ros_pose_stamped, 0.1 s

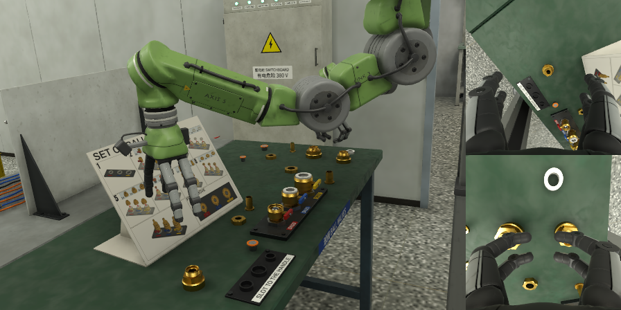R 382 -529 69, 0 1 -100, -97 25 1, 31, tips 18 -24 130, 18 24 130, -18 23 130, -18 -24 131. L 414 432 215, 0 0 -100, 86 -51 0, 126, tips 18 74 147, 18 -74 147, -18 -74 147, -18 74 147. Base. Camera -83 1045 532, 48 -83 -29, -88 -48 -8
right_pose: {position: {x: 0.3818, y: -0.5292, z: 0.0691}, orientation: {x: -0.610, y: 0.792, z: 0.004, w: 0.001}}
right_gripper: {position: 0.0315}
right_thumb: {thumb_x: 0.0184, thumb_y: -0.0239, thumb_z: 0.1302}
right_index: {index_x: 0.0184, index_y: 0.0235, index_z: 0.1303}
right_middle: {middle_x: -0.0184, middle_y: 0.0235, middle_z: 0.1303}
right_ring: {ring_x: -0.0184, ring_y: -0.0243, ring_z: 0.1309}
left_pose: {position: {x: 0.4140, y: 0.4321, z: 0.2149}, orientation: {x: 0.868, y: 0.496, z: 0.000, w: 0.001}}
left_gripper: {position: 0.1261}
left_thumb: {thumb_x: 0.0184, thumb_y: 0.0740, thumb_z: 0.1466}
left_index: {index_x: 0.0184, index_y: -0.0741, index_z: 0.1465}
left_middle: {middle_x: -0.0184, middle_y: -0.0741, middle_z: 0.1465}
left_ring: {ring_x: -0.0184, ring_y: 0.0741, ring_z: 0.1465}
base: {forward: 0.0000, left: 0.0000, turn_left: 0.000}

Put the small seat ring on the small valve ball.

right_pose: {position: {x: 0.3586, y: -0.5890, z: 0.0603}, orientation: {x: -0.609, y: 0.793, z: 0.002, w: 0.001}}
right_gripper: {position: 0.0317}
right_index: {index_x: 0.0184, index_y: 0.0230, index_z: 0.1303}
right_middle: {middle_x: -0.0184, middle_y: 0.0236, middle_z: 0.1302}
right_ring: {ring_x: -0.0184, ring_y: -0.0241, ring_z: 0.1308}
left_pose: {position: {x: 0.4139, y: 0.4320, z: 0.2149}, orientation: {x: 0.868, y: 0.496, z: 0.000, w: 0.000}}
base: {forward: 0.0002, left: 0.0000, turn_left: 0.000}
